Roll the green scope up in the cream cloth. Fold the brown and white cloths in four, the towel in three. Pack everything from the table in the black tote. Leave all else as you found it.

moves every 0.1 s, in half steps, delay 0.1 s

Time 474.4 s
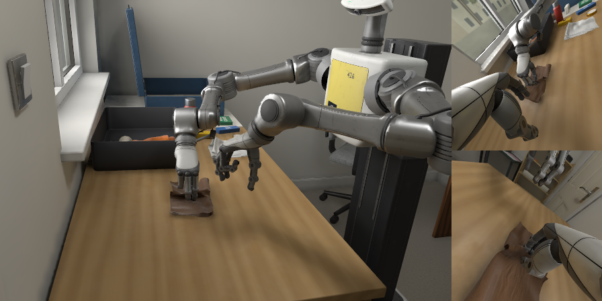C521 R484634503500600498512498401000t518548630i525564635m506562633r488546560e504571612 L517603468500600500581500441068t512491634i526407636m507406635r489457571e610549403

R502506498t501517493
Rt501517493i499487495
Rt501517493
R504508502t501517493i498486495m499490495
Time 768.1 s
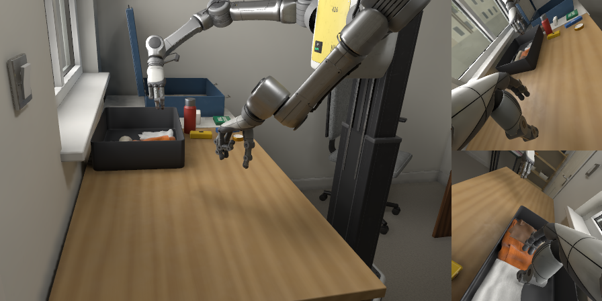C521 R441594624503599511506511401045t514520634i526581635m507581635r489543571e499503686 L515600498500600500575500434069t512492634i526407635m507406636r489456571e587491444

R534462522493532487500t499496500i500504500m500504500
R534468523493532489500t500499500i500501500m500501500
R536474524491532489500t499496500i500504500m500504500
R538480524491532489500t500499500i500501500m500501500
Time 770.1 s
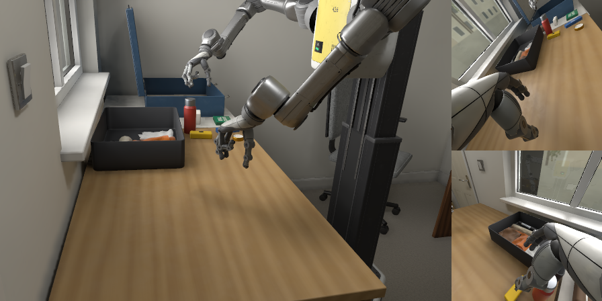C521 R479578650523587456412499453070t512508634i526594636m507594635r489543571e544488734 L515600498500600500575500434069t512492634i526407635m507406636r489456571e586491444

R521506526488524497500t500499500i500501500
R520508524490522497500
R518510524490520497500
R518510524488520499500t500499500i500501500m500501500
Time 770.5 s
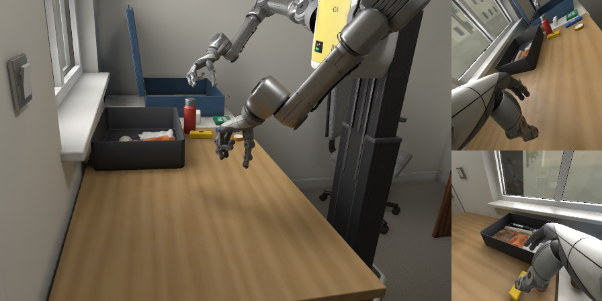C521 R483579655517582446405499469073t511507634i526595636m507595635r489543571e555493739 L515600498500600500575500434069t512492634i526407635m507406636r489456571e586491444

R519510526488522499500
R521512530486526499500t500498500i500501500m500502500
R519514532484528498500m500501500
R518518536484530498500i500502500m500501500
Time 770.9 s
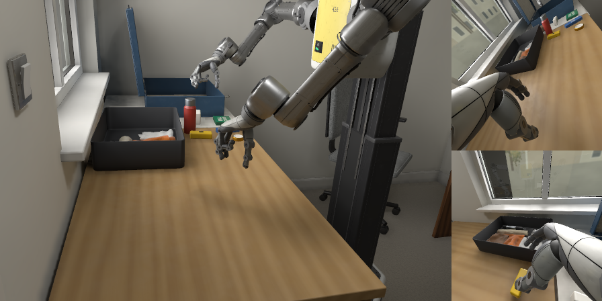C521 R486581660509577437401499484074t511506634i526596636m507596635r489543571e567502744 L515600498500600500575500434069t512492634i526407635m507406636r489456571e586491444

R517518536484532498500t500499500m500501500
R515518532484532500500t500498500
R509520529486532501500m500501500
R505522527486532503500
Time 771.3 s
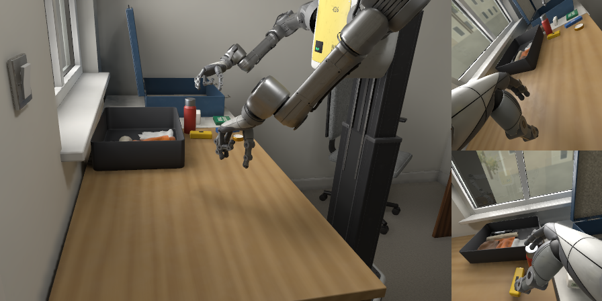C521 R488584667495570428400500506077t511504634i526598636m507598635r489543571e584517746 L515600498500600500575500434069t512492634i526407635m507406636r489456571e586491444

R502526524486534503500
R498528520488534503500
R490534517487532505500
R485540513487532505500
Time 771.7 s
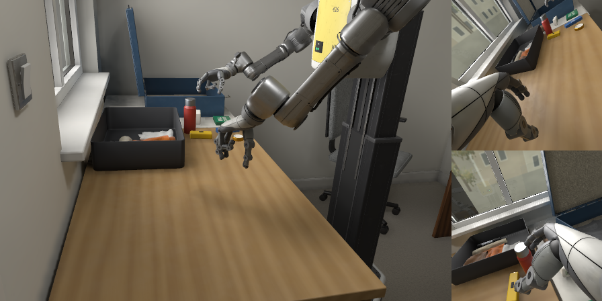C521 R487589673477562425405500530079t511503634i526598636m507598635r489543571e599537742 L515600498500600500575500434069t512492634i526407635m507406636r489456571e586491444

R479546510489534505500
R475546508489534507500
R475544506491528507500
R478540504493524505500
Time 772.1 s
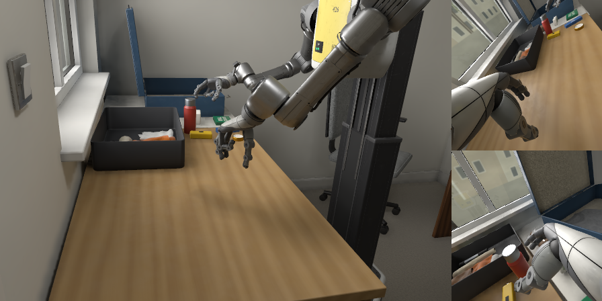C521 R482598675458555428414500551079t511503634i526598636m507598635r489543571e608561727 L515600498500600500575500434069t512492634i526407635m507406636r489456571e586491444

R482532502496520504500
R486522501496514504500
R494510501498508502500
hold
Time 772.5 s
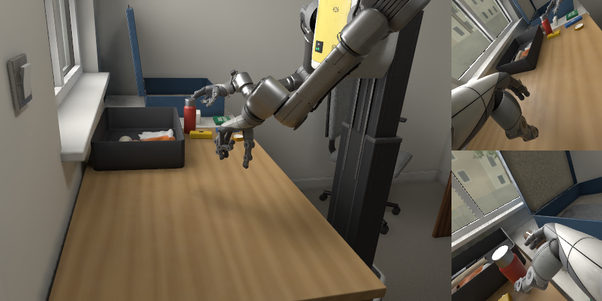C521 R477605676446550432422500562079t511503634i526598636m507598635r489543571e610575713 L515600498500600500575500434069t512492634i526407635m507406636r489456571e586491444

R502498500
hold
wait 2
R500498500
hold
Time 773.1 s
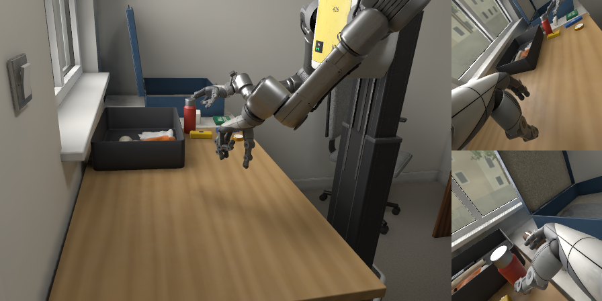C521 R477606676445550433423500563079t511503634i526598636m507598635r489543571e610576712 L515600498500600500575500434069t512492634i526407635m507406636r489456571e586491444

hold
hold
R500500500i500501500m500501500
R498502496
R497504494
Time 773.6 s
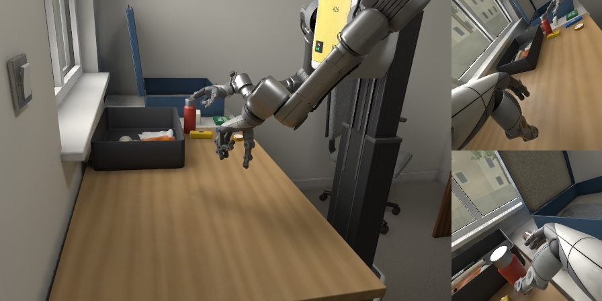C521 R477606676445550433423500563079t511503634i526599636m507599635r489543571e610576712 L515600498500600500575500434069t512492634i526407635m507406636r489456571e586491444

R495506491t500502500i499499500m500498500
R495506493t500499500i499500500m500499500
R497506494t500501500i500499500m500499500
R497506494t500499500i501500500m500501500
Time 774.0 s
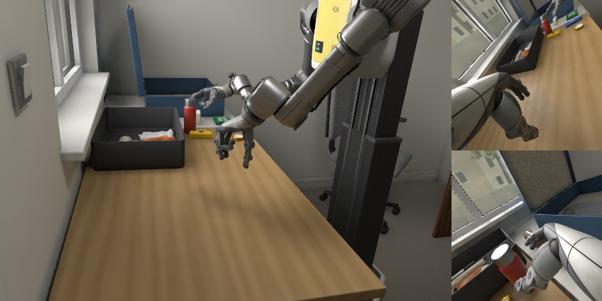C521 R475607674445550433423500563079t511503634i525599636m507598635r489543571e608578710 L515600498500600500575500434069t512492634i526407635m507406636r489456571e586491444

R495506491m500499500
R495504491t500504500i500498500m500497500r500500499
R497504494t500499500i499500500m501500500r500501500
R497506494t500501500i499499500m500499500
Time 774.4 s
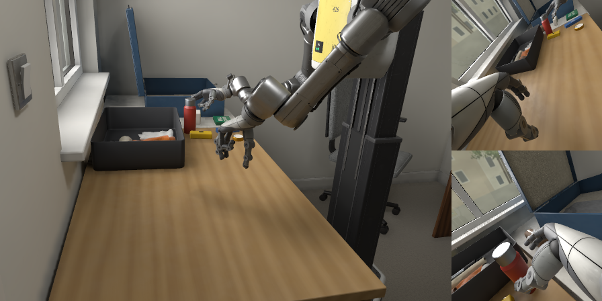C521 R474609672445550433423500563076t511505634i526597636m507596635r489543571e607579709 L515600498500600500575500434069t512492634i526407635m507406636r489456571e586491444

R497506494t500499500i500501500m500502500r500500501
R495506493m499500500
R495504493t500505500i500498500m500498500r500500499
R495504491t500499500i500501500m500499500r500500499
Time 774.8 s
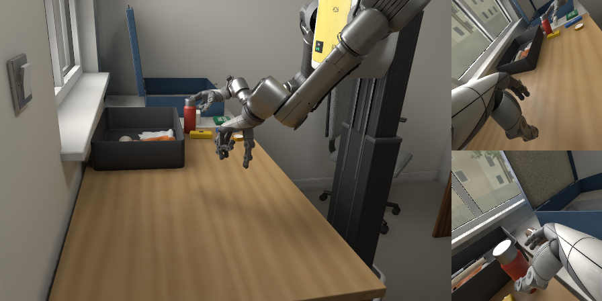C521 R473610671445550433423500563077t511504634i526598636m507597635r489543572e606581707 L515600498500600500575500434069t512492634i526407635m507406636r489456571e586491444

R497504492t500504500i500498500m500498500
R497506494t500499500i500500499m500501500r500500501
R495506493i500499500
R495506493
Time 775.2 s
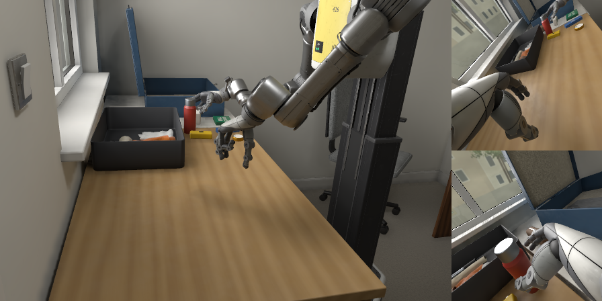C521 R472611669445550433423500563073t511507634i525596635m507596635r489544571e605582705 L515600498500600500575500434069t512492634i526407635m507406636r489456571e586491444

R495506493
R497504494
R497504494t500499500
R497506494t500501500m500499500
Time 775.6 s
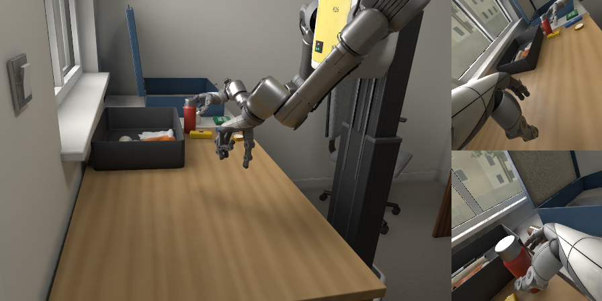C521 R470613667445550433423500563075t511506634i525596636m507597635r489544572e603584703 L515600498500600500575500434069t512492634i526407635m507406636r489456571e586491444

R495506493500500502500t500505500i500497500m500497500r500500498
R495506493t500500499i500499500m500499500r500500499
R495506493i500501500m500501500
R497504492t500498500i500501500m500501500r500500501
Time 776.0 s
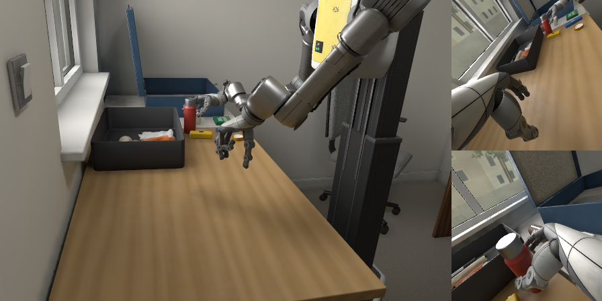C521 R469614666445550433423500563071t512507634i525595636m507595635r489544570e602585701 L515600498500600500575500434069t512492634i526407635m507406636r489456571e586491444

R497504492
R495506493
R495506493
R497506494
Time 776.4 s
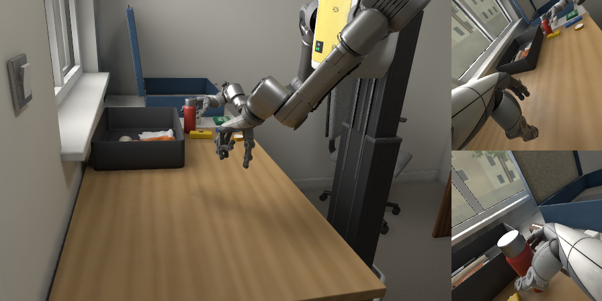C521 R467616664445550433423500563074t511506634i525596636m507596635r489544571e601586699 L515600498500600500575500434069t512492634i526407635m507406636r489456571e586491444

R497504494
R496502496
hold
hold
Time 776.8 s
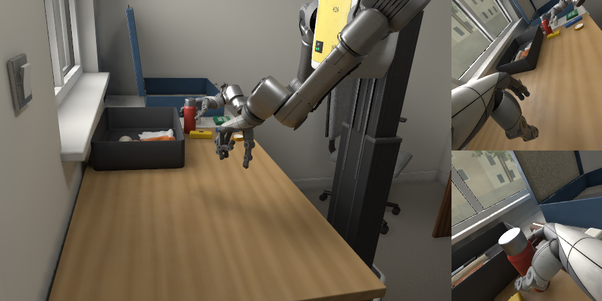C521 R467617663445550433423500563073t511506634i525596636m507596635r489544571e600587697 L515600498500600500575500434069t512492634i526407635m507406636r489456571e586491444

hold
Ri500501500
Rt500506500i500498500m500497500r500500499
Rt500501500i500499500m500499500r500499500
Rt500503500i500496500m500496500
Rt501504500i500496500m500495500
Rt501504500i500495500m500495500r500501500
Rt501504500i500496500m500495500
